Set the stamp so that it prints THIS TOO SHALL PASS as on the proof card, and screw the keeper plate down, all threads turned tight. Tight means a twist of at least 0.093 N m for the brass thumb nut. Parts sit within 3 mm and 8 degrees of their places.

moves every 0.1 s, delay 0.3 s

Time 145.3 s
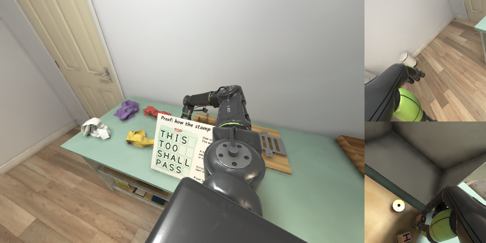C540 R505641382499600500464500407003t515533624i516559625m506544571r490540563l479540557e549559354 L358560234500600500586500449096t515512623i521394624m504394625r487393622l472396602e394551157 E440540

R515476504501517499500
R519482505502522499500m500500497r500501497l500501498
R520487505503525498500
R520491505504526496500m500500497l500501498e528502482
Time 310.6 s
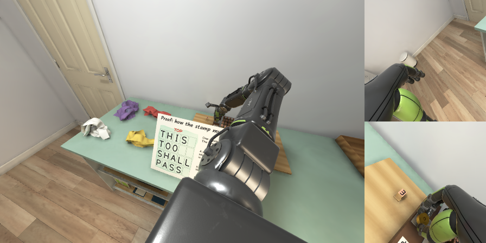C540 R562639422498600499520501598015t513532624i525560626m506564624r490540560l479540555e569541342 L358560235500600500586500449096t515512623i521394624m504394625r487393622l472396602e394552158 E440540

R502499498499547499500
R502499498499543500500r499501499l500501499
R502499497500537500500
R502499496500529500500
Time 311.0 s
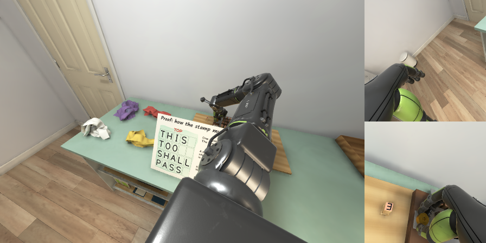C540 R562639422498600501579501561016t514531624i525560626m506564623r491541557l478541552e564550347 L358560235500600500586500449096t515512623i521394624m504394625r487393622l472396602e393552158 E440540

R501499496499520500500r500502499
R501499497499510500500
R501499497
hold
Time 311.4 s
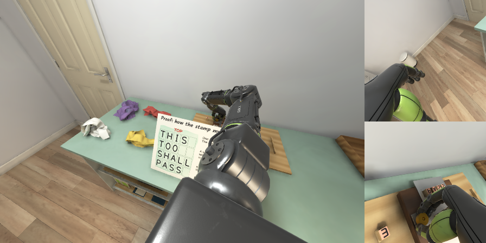C540 R562639422498600501598502518015t515531624i525560626m506563623r490542557l478542551e559558350 L358560234500600500586500449096t515512623i521394624m504394625r487393622l472396602e394552158 E440540

hold
R500498498500500500500
hold
hold
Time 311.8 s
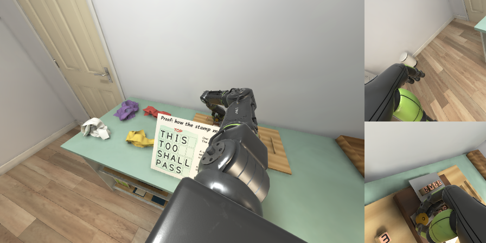C540 R562639422498600501600502509015t515531624i525560626m506563623r490543556l478542551e557560350 L358560234500600500586500449096t515512623i521394624m504394625r487393622l472396602e394552157 E440540

hold
R500498498500500500500
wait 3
R501498498499498500500t504514496i497490497
R502498497499494500500t502506499i499496499m500499500
R502497497499487500500t500499500i500501500m500501500
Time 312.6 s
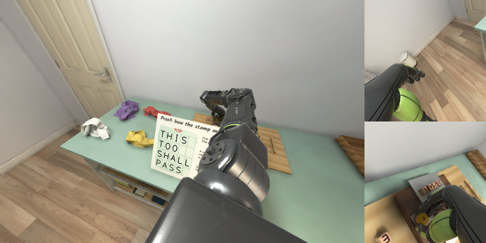C540 R562639422498600501600502509015t515531624i525560626m506563623r490543556l478542551e556561350 L358560234500600500586500449096t515512623i521394624m504394625r487393622l472396602e393552157 E440540

R502496498499479500500t499497500i500503500m500503500
R502494498500470500500t499496499i500504499m500505500
R502494498500462501500t499494500i500510499m500507501r500498503l501498502
R501496499500455501500t499494500i499508500m500503502r500499503l500499503
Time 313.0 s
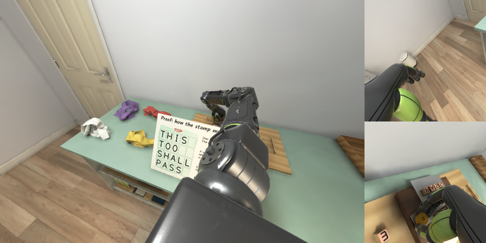C540 R562639422499600500598501519017t516530624i526562626m506563624r490543556l478542551e558558350 L358560234500600500586500449096t515512623i521394624m504394625r487393622l472396602e394552157 E440540

R500498499500451501500t499497500i498505500m500501501r500498506l501498506
R499498498500453501500i499500500m500500501r500500504
R499498498500457501500t500501500i499499500r500499502l500500503
R500499498500467501500r500500502l500500502
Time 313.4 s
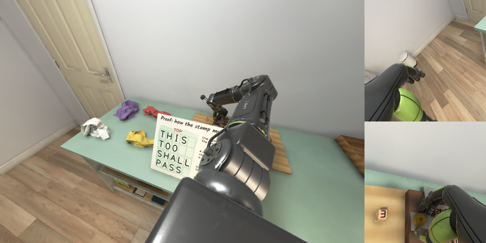C540 R563638422499600499567501574032t515523624i525571626m506570625r490542559l478540553e567543344 L358560234500600500586500449096t515512623i521394624m504394625r487393622l472396602e393552158 E440540

R501498499500477501500r500500502l500500502
R501497500500482500500r500500502e509506495
R501497500501484500500r500500502
R501498499501485500500
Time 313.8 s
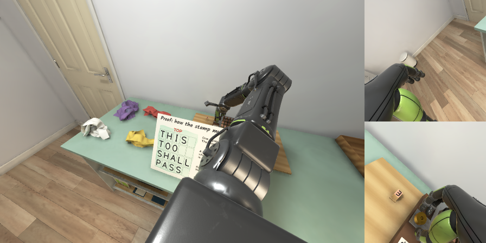C540 R562638421498600499520501598032t515523624i524570626m506570625r490541562l478540558e568539342 L357560235500600500586500449096t515512623i521394624m504394625r487393622l472396602e393552158 E440540

R501498498500485500500
R500499498500484500500r500499501
R500500499500482500500
R499499499500481500500
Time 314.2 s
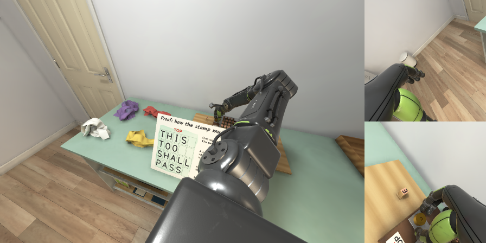C540 R563637422498600500493500600032t515523624i524570626m506570625r490541565l479540559e575545338 L357560235500600500586500449096t515512623i521394624m504394625r487393622l472396602e393552158 E440540

R499499499500479500500
R500501498500476500500
R500501499500475501500
R499500499500477501500
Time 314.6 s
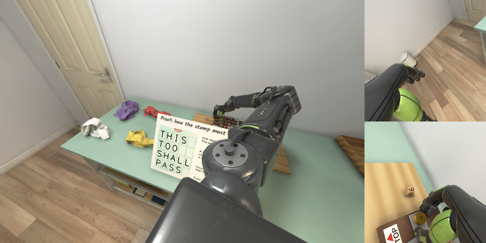C540 R563638422498600499470500595032t515523624i524570626m506570625r490540566l479540559e579552335 L357560235500600500586500449096t515512623i521394624m504394625r487393622l472396602e393552158 E440540

R499499499501485500500
R500498499501494500500
hold
R500498499
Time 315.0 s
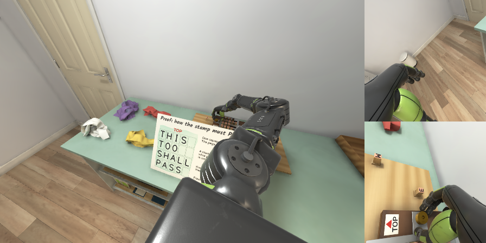C540 R563639421497600498438500579032t515523624i524570626m506570625r490540566l479540559e577563336 L357560235500600500586500449096t515512623i521394624m504394625r487393622l472396602e393552158 E440540

hold
Rt500501500i500498500m500498500
R499498499500501499500t500505500i500494500m500495500
R498498500500503499500m500495500
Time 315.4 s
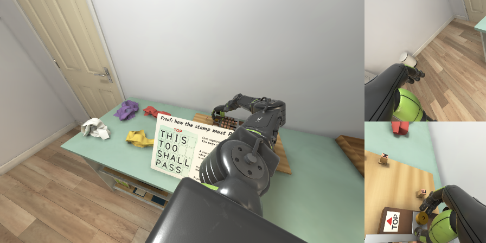C540 R562639422498600499434499575032t515523624i524570626m506570625r490540566l479540559e577564337 L357560234500600500586500449096t515512623i521394624m504394625r487393622l472396602e393552158 E440540

R499498500500507500500t500504500i500494500m500495500
R499498499500510500500t500504500i500494500m500495500
R500498498500515500500t500499500i500494500m500495500
R500499498500520500500i500499500m500494500
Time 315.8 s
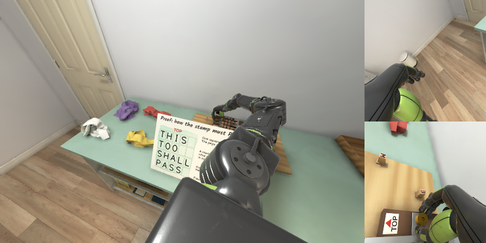C540 R562639422498600499438500579022t515527624i524564626m506565626r490540566l479540559e577563336 L357560234500600500586500449096t515512623i521394624m504394625r487393622l472396602e393552158 E440540

R500499498500525500500t501504499i500496499m500498499
R498497500501529501500t502512497i499494497m500495497r500500498l500500499
R496497501501527501500t502518496i498491497m500492496r500500497l501500497
R497498500500523501500t502518495i498491497m500491496r500500497
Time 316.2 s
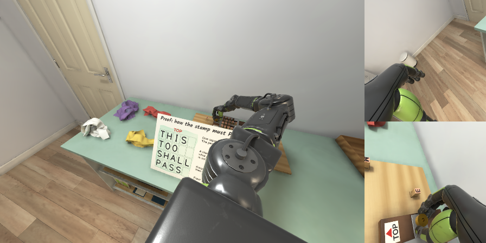C540 R562639422498600499464500593019t515527624i524561626m506562626r490540566l479540559e579555335 L357560234500600500586500449096t515512623i521394624m504394625r487393622l472396602e393552158 E440540

R501500497500521499500r500500497
R503500496499520499500t503518495r500500497l500500498
R502500496499522499500t502515496i499494498m499492497r500500497l500500498
R502500497500524499500t502512497r500500497l500500498
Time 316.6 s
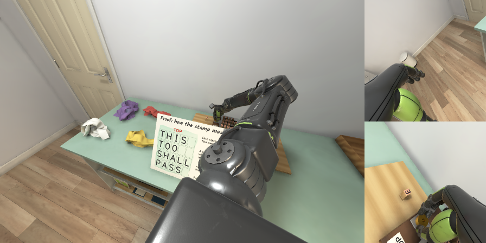C540 R561639422497600500496500600016t514529624i523559625m506561625r490540563l479540556e574545339 L357560234500600500586500449096t515512623i521394624m504394625r487393622l472396602e393552158 E440540

R502500498500531500500t502513496i499492497m499490496r500501497l500501498
R502500499500540500500t503515495i498491497l500501498
R502500499500545499500t503516495r500501498l500501498
R501499498499547499500l500501498
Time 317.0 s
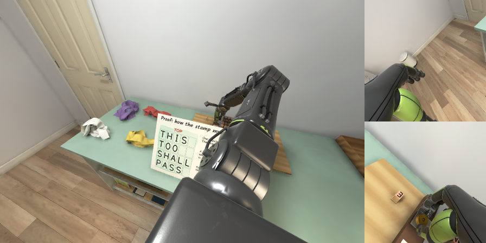C540 R562639422498600499529501596016t514530624i524560625m506562626r490540559l479540554e567539343 L358560234500600500586500449096t515512623i521394624m504394625r487393622l472396602e393552158 E440540

R501499498499545499500t502517495r499501499
R501499497499541499500
R501499496499535500500
R501499496499528500500r500501499
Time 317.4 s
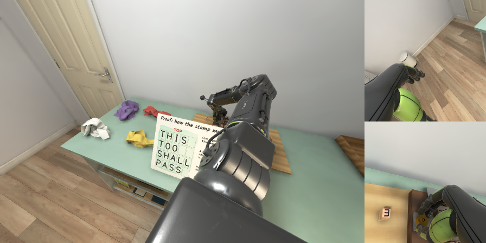C540 R562639423498600500582502557016t515530624i523559625m506562626r490541557l478541552e564547346 L357560235500600500586500449096t515512623i521394624m504394625r487393622l472396602e393552158 E440540

R500499496499518500500
R500499497499508500500
R500499497
hold
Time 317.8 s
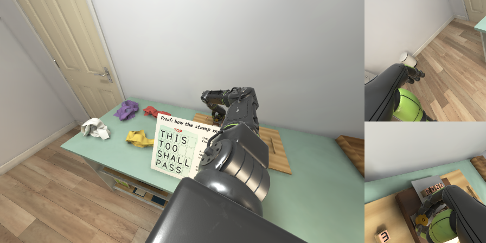C540 R562639422498600500599502513016t515530624i523560625m506562626r490542556l478541551e558559350 L358560234500600500586500449096t515512623i521394624m504394625r487393622l472396602e393552157 E440540

R500499497500500500500
hold
hold
R500499497500498500500t500509498i499495499m500495498
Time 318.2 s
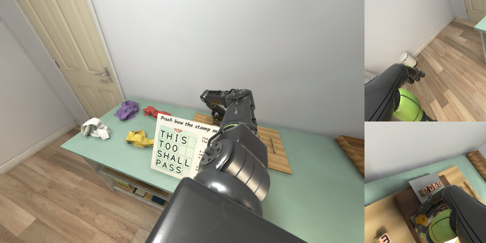C540 R562639422498600500600502509016t515530624i523560625m506561626r490542556l478541551e556561351 L358560234500600500586500449096t515512623i521394624m504394625r487393622l472396602e393552157 E440540

R500498497500495500500t500501500i500499500m500499500
R500497497500487500500t500498500i500502500m500502500
R500497498500479500500t500496500i500504500m500504500
R500496498500470500500t499493499i500510499m500509499r500499502l500499501
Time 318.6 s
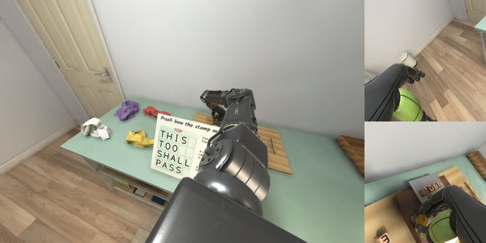C540 R562639422498600500599502512017t515529624i524561626m506562626r490542556l478541551e557560350 L358560234500600500586500449096t515512623i521394624m504394625r487393622l472396602e393552157 E440540

R500496497500462500500t499493500i500510499r500499504l500499503
R500497497500455501500t500498500i500506500m500504500
R500498498499451501500i500501500r500499506l501499505
R500498499500453501500r500499505
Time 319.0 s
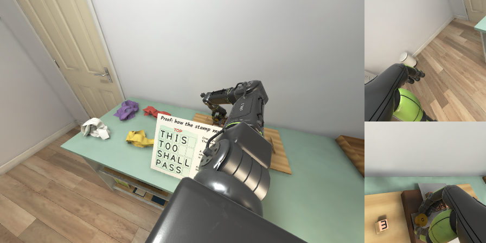C540 R562638422499600500589501546029t515524624i524567625m506568625r490542557l478541552e562552348 L358560234500600500586500449096t515512623i521394624m504394625r487393622l472396602e393552158 E440540

R500499498500457501500t500501500r500499504l500500503
R501498498500467500500r500500502l500500502
R501497500501478500500r500500502l500500502
R501497500501485501500
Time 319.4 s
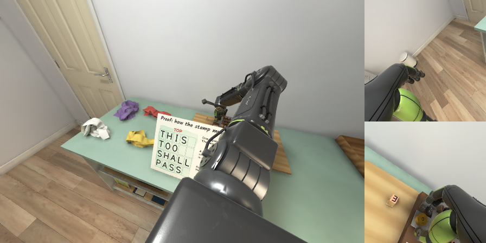C540 R561638422498600499537502593033t515523624i524571625m506571626r490540564l479540557e566540344 L358560235500600500586500449096t515512623i521394624m504394625r487393622l472396602e393552158 E440540

R501498500500486500500
R501498500500486500500l501499501
R500499498500486500500
R500499498500485500500
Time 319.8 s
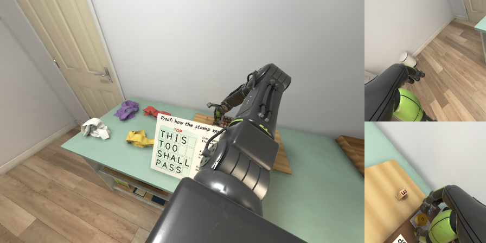C540 R562637422498600500502500600032t515523624i524571625m506570626r490540566l478540559e569539342 L357560235500600500586500449096t515512623i521394624m504394625r487393622l472396602e393552158 E440540

R500499498500484500500
R500499499500484500500
R500499499500482500500
R499500499500478500500
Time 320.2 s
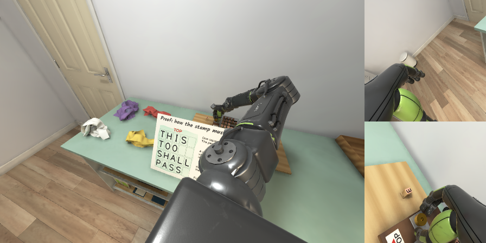C540 R562638422498600499483500599032t515523624i524571625m506570626r490540566l479539560e575545338 L357560235500600500586500449096t515512623i521394624m504394625r487393622l472396602e393552158 E440540

R499500499500476500500
R499500499501477501500
R499500499501480501500
R500499499500487500500e493513504
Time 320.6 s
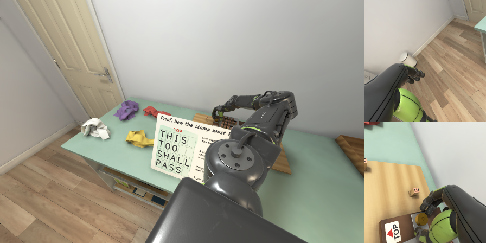C540 R562639422498600499455500589032t515523624i524571625m506570626r490540566l479539560e579556335 L357560235500600500586500449096t515512623i521394624m504394625r487393622l472396602e393552158 E440540

hold
hold
hold
Rt500504500i500496500m501495500
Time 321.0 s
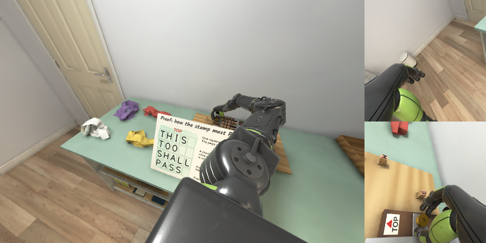C540 R562639422498600499434499575032t515523624i524571625m506570626r490540566l479539560e577564336 L357560234500600500586500449096t515512623i521394624m504394625r487393622l472396602e393552158 E440540

R500498499501502500500
R501497500500504500500t500504500i500496500m500494500
R501498499500507500500t500504500i500496500m500494500
R500498499500511500500i500496500m500494499
R500499498500517499500t500504500i500496500m500497499
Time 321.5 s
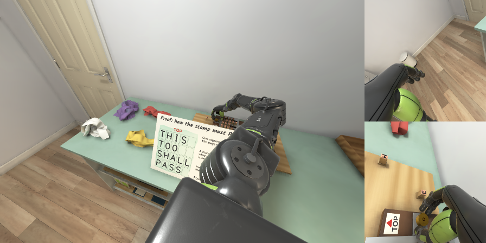C540 R562639422498600499435499576026t515526624i524568625m507567626r490540566l479539560e577563336 L357560234500600500586500449096t515512623i521394624m504394625r487393622l472396602e393552158 E440540

R500499498500522499500t500499500i500495500m500499499
R501498498500526500500t501503499i500499500m500497499
R496496501501529502500t501510498i499497499m500493498r500501498l500501498
R497498500501526501500t502516495i498493497m499491496r500500497l500500497
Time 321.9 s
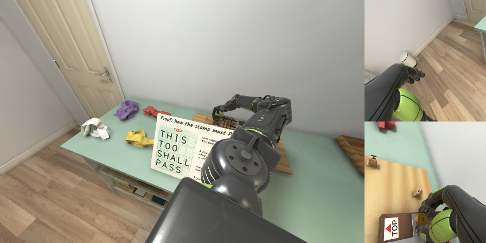C540 R562639422498600499454500589019t515529624i524563625m507563626r490540566l479539560e579557334 L357560234500600500586500449096t515512623i521394624m504394625r487393622l472396602e393552158 E440540

R499500498500522500500t502518495r500500497l501500497
R501500497499520499500t503518495i499493498m499491497r500500497l501500497
R501500497499519499500t502517495i499492498r500500497
R501501497500522500500r500500497l500500498
